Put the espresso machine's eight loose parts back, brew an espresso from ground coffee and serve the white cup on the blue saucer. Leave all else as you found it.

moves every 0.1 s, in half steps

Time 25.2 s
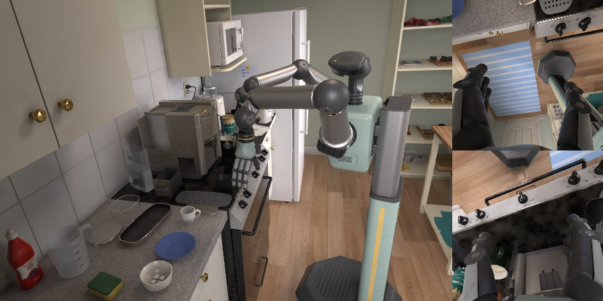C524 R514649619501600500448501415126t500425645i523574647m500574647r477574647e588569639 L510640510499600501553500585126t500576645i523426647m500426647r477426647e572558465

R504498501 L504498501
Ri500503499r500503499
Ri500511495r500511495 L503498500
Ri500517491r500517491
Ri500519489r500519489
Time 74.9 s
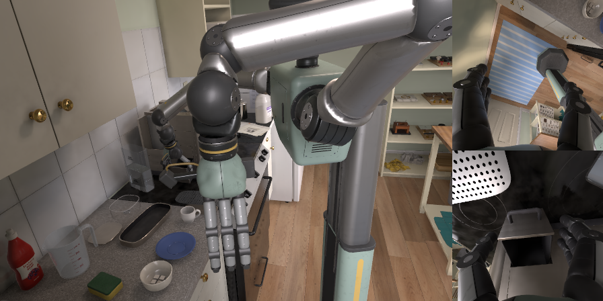C524 R428668590510595529407498536108t500436645i523561646m500562647r477562647e476559587 L493583358499600500494500600126t500576645i523426647m500426647r477426647e566501356

R483506437
R502506446
R529506459
R549504471e523488531
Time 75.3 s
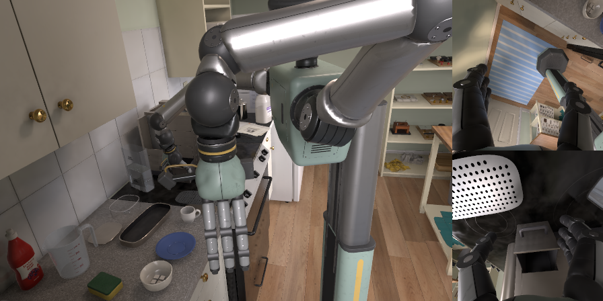C524 R430669577509595529407498536108t500436645i523562646m500562647r477563646e474560584 L493583358499600500494500600126t500576645i523426647m500426647r477426647e566501356

R556502482e528488538
R551502494e529488539
R536502505e528492535
R519504517
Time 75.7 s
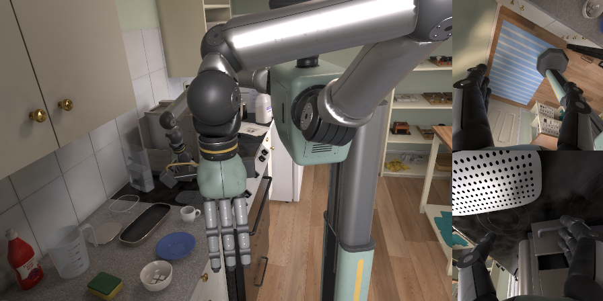C524 R441669577509595529407498536108t500436645i523562646m500562647r477563646e478558590 L493583358499600500494500600126t500576645i523426647m500426647r477426647e566501356

R512504526r500498501
R508502531
R509502532
R510502531
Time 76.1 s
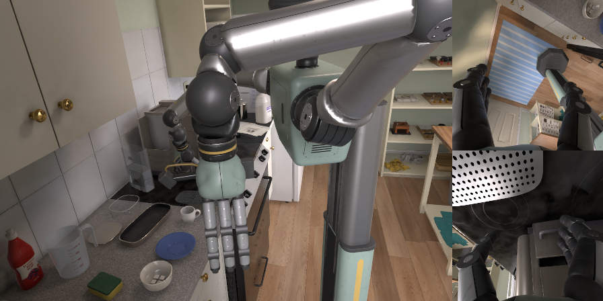C524 R443669584510595529407498536108t500436645i523562646m500562647r477561647e482558594 L493583358499600500494500600126t500576645i523426647m500426647r477426647e566501356

R509502529
R509502529
R507502522
R504504511
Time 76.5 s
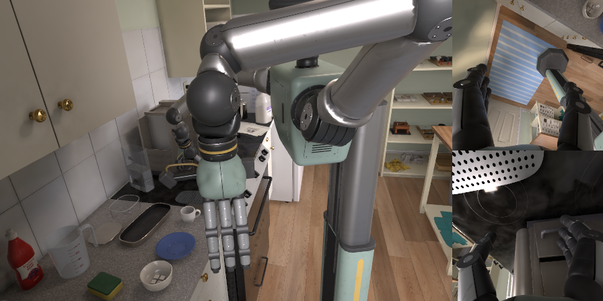C524 R445669590510595529407498536108t500436645i523562646m500562647r477561647e486558598 L493583358499600500494500600126t500576645i523426647m500426647r477426647e566501356

Rr500500499
R497502497
hold
R499502499r500501500
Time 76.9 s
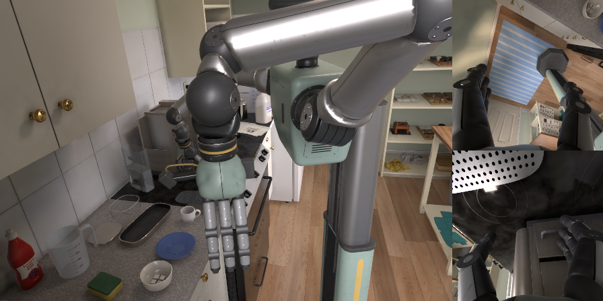C524 R445669590510595529407498536108t500436645i523562646m500562647r477561646e486558599 L493583358499600500494500600126t500576645i523426647m500426647r477426647e566501356

R499502504
R501502508
R502502510
R503502508
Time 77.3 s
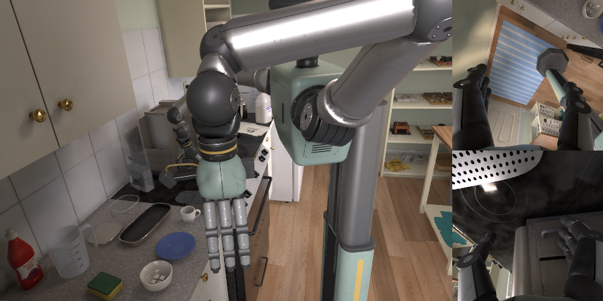C524 R446669592510595529407498536108t500436645i523562646m500562647r477562646e487558600 L493583358499600500494500600126t500576645i523426647m500426647r477426647e566501356

R502502510
R501502508
R501502508
R502502510
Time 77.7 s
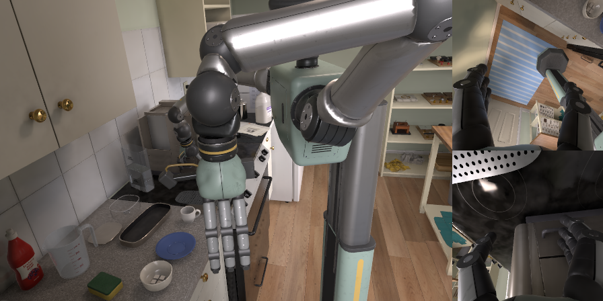C524 R447669595510595529407498536108t500436645i523562646m500562647r477562646e489558601 L493583358499600500494500600126t500576645i523426647m500426647r477426647e566501356

R502502510
R504502511
R498502496
Rr500500501
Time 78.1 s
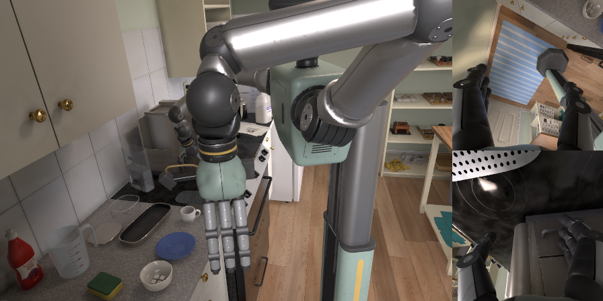C524 R447669594509595529406499535108t500436645i523562646m500562647r477562646e490558602 L493583358499600500494500600126t500576645i523426647m500426647r477426647e566501356

hold
hold
R499502499r500499500 L497504495
Rr500500499
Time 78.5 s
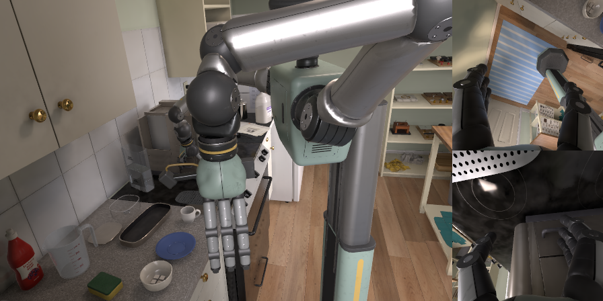C524 R447669595509595529407498535108t500436645i523562646m500562647r477562647e489558601 L493583358499600500494500600126t500576645i523426647m500426647r477426647e566501356

R497500492t500503500i500497500m500498500r500499499
R490488472t500505500i500494500m500494500r500496500
R477474450500496500500t500505500m500495500r500495500
R462456434499480501500t500504500i500494500m500495500r500494500
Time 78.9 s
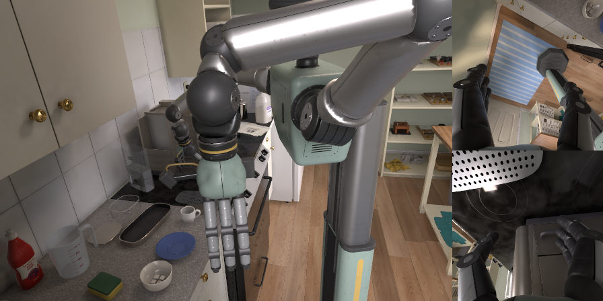C524 R444665588508595529405498533099t500440645i523556646m500557647r477558646e487557599 L493583358499600500494500600126t500576645i523426647m500426647r477426647e566501356

R448438432499466501500i500495500m500495500r500495500
R433426452499456501500t500502500m500495500r500495500e494458489
R422416474499452501500t500503500m500497500e499450492
R419414495501452501500t500504500e507454498
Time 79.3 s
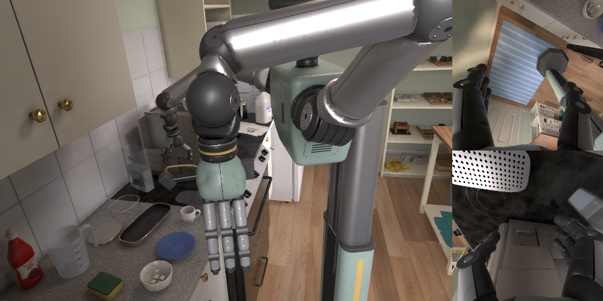C524 R429647579497596529400497500092t500443645i523552646m500553646r477553646e483549594 L493583357499600500494500600126t500576645i523426647m500426647r477426647e566501356

R418418508503452503500t500501500m500499500e508462499
R416418517503452503500t500505501i500497501m500496501r500496501e511458499
R414418522506450502500t500502500i500500501m500499500r500499500
R412420524509450502500t500502500
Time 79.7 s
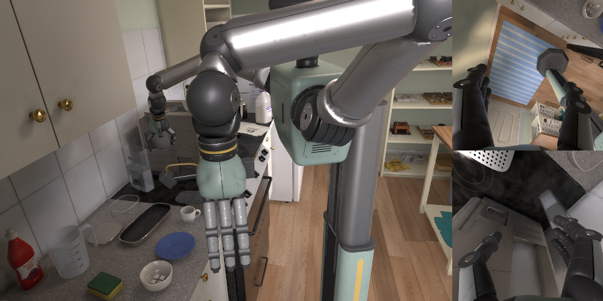C524 R410629584484595528407495463087t500446645i523551647m500551647r477551647e483540591 L493583358499600500494500600126t500576645i523426647m500426647r477426647e566501356

R411430525510452504500i500501500m500502500
R402440526510452504500m500501500r500501500
R400456526510454504500 L497504497
R406484521513460503500
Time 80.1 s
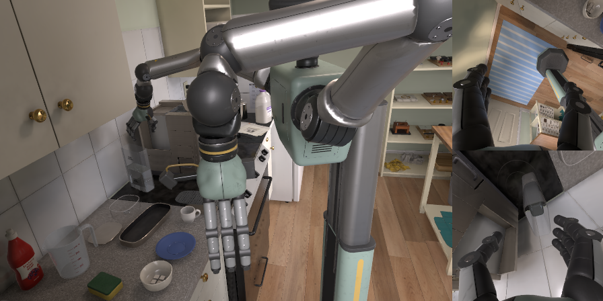C524 R392617589474593527423497436088t500446645i523552647m500552647r477552647e479536585 L493583358499600500494500600126t500576645i523426647m500426647r477426647e566501356

R420510515513466503500
R440526508509472502500
R461528505506480502500e493530505
R480520501
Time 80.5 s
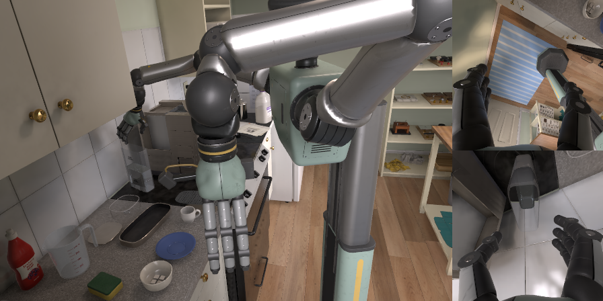C524 R378621592466590526439500421088t500446645i523552647m500552647r477552647e473541579 L493583358499600500494500600126t500576645i523426647m500426647r477426647e566501356

hold
R499502499501500501500
hold
hold
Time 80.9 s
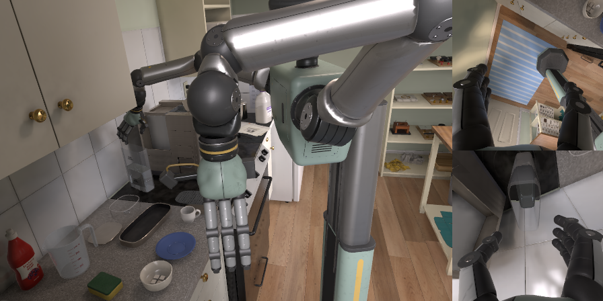C524 R378621592466590527439500421088t500446645i523552647m500552647r477552647e473542579 L493583358499600500494500600126t500576645i523426647m500426647r477426647e566501356

hold
hold
R497504497
R497504497
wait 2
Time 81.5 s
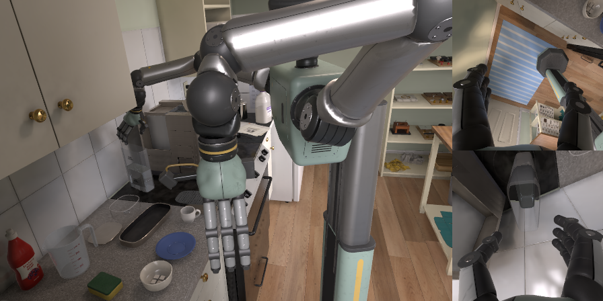C524 R378622592466590527439500421088t500446645i523552647m500552647r477552647e473542579 L493583358499600500494500600126t500576645i523426647m500426647r477426647e566501356

R496528499
R496552502500498500500
R495556503
R492546503
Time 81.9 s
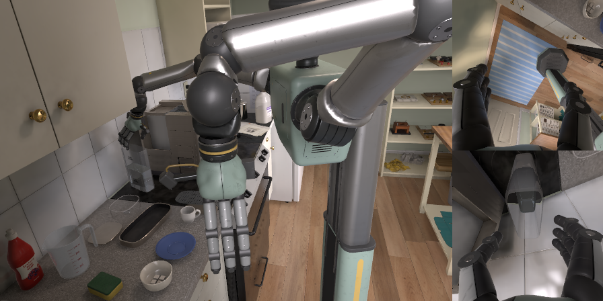C524 R378630593466590527440500420088t500446645i523552647m500552647r477552647e472547579 L493583358499600500494500600126t500576645i523426647m500426647r477426647e566501356

R492540501
R494534500
R494528500
R493526502
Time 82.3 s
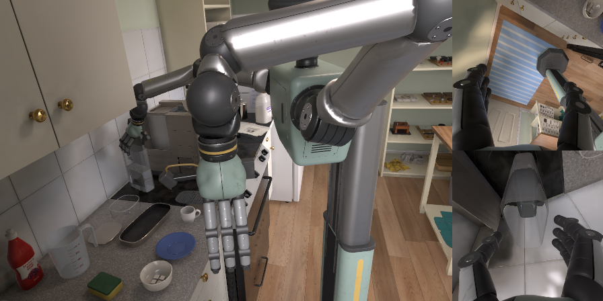C524 R377637594465590527440500420088t500446645i523552647m500552647r477552647e471551578 L493583358499600500494500600126t500576645i523426647m500426647r477426647e566501356

R494524500
R494522500
hold
hold
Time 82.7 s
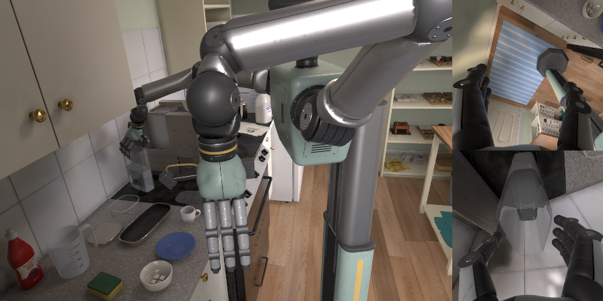C524 R376641594465590526440500420088t500446645i523552647m500552647r477552647e470553577 L493583358499600500494500600126t500576645i523426647m500426647r477426647e566501356

R497502497
hold
Rt500502500m500499500r500498500
Rt500505500i500496500m500496500r500495500
Rt500505500
Rm500495500r500495500
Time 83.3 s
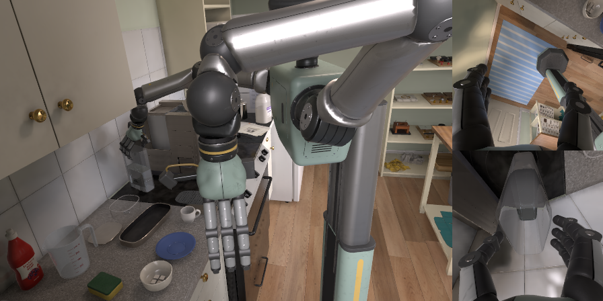C524 R376640594465590526440500420082t500449645i523549647m500549647r477548647e470553577 L493583358499600500494500600126t500576645i523426647m500426647r477426647e566501356

Ri500496500m500495500r500495500
Rt500502500i500496500m500495500r500495500
Rt500503500i500496500m500495500r500495500
Rt500503500i500496500m500495500r500495500
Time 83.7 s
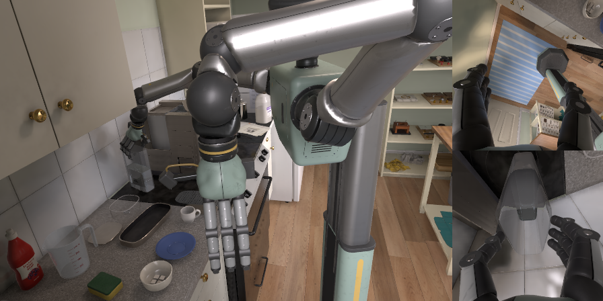C524 R376640594465590526440500420075t500451645i523546647m500544647r477543647e470553577 L493583358499600500494500600126t500576645i523426647m500426647r477426647e566501356

Rt500504500i500496500m500495500r500495500
Rt500504500i500496500m500495500r500495500
Rt500504500i500495500m500495500r500495500
Rt500505500i500495500m500495500r500495500
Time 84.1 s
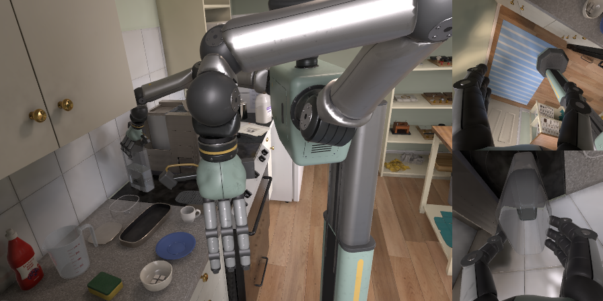C524 R376640594465590526440500420065t500456645i523541647m500538647r477538647e470553577 L493583358499600500494500600126t500576645i523426647m500426647r477426647e566501356

Rt500505500i500495500m500495500r500500499
Rt500505500i500495500m500500499r500501500
Rt500505500i500495500m500501500
Rt500501500i500499500m500499500
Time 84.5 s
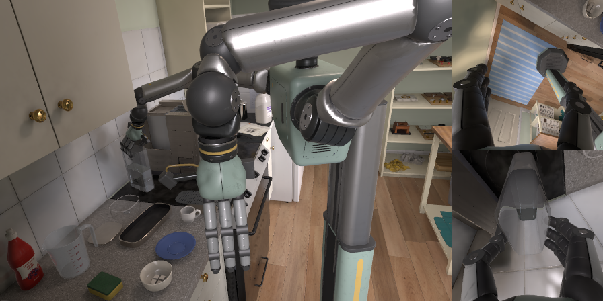C524 R376640594465590526440500420060t500460645i523537647m500537647r477538647e470553577 L493583358499600500494500600126t500576645i523426647m500426647r477426647e566501356

Rt500512498i500493498m500491499r500493499
Rt500525494i500486497m500484497r500486498
Rt500534490i500481496m500480496r500481497
Rr500483497
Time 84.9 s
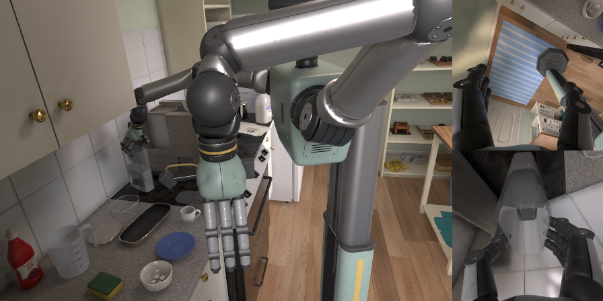C524 R376641594465590526440500420056t500462645i523536646m500536646r477536646e470554577 L493583358499600500494500600126t500576645i523426647m500426647r477426647e566501356

Rt500534490i500480496m500479496r500481497
hold
hold
hold
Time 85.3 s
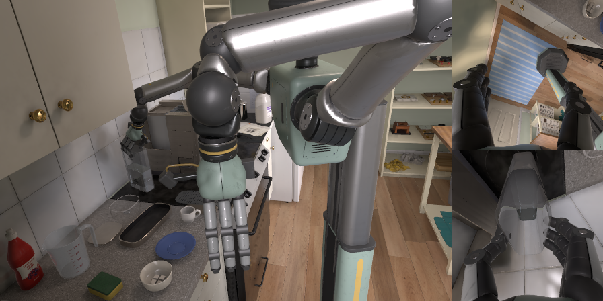C524 R376641594465590526440500420055t500462645i523535647m500535647r477535647e470553577 L493583358499600500494500600126t500576645i523426647m500426647r477426647e566501356

hold
R500500500
hold
hold
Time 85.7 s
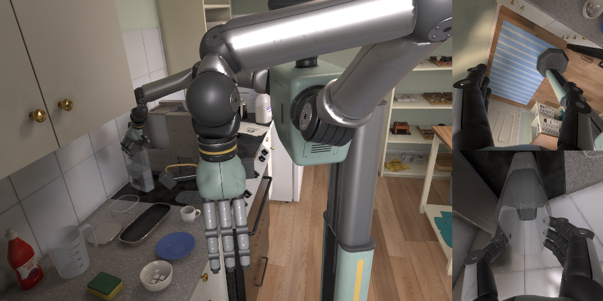C524 R376641594465590526440500420055t500462645i523535647m500535647r477535647e471553578 L493583358499600500494500600126t500576645i523426647m500426647r477426647e566501356

R500500497500500500500
hold
R498496496
R498478496
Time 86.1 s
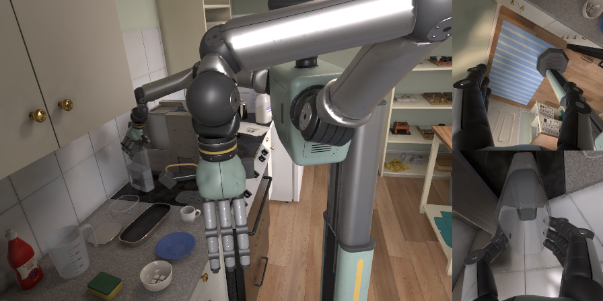C524 R376640594465590526440500420055t500462645i523535647m500535647r477535647e471553578 L493583358499600500494500600126t500576645i523426647m500426647r477426647e566501356

R498452496
R503422497500494500500
R512402495500486500500e529442534
R521402500500482500500e538448544
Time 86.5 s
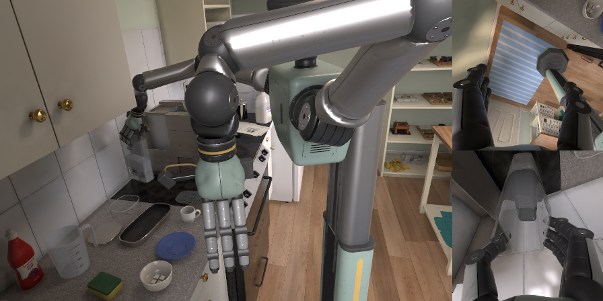C524 R377627595464590524444500417055t500462645i523535647m500535647r477535647e474545582 L492583358499600500494500600126t500576645i523426647m500426647r477426647e567501356

R526408501500482500500e544462550
R529414504500484500500e543466546
R529418504500484500500e546462541
R529420507500484500500e548466540
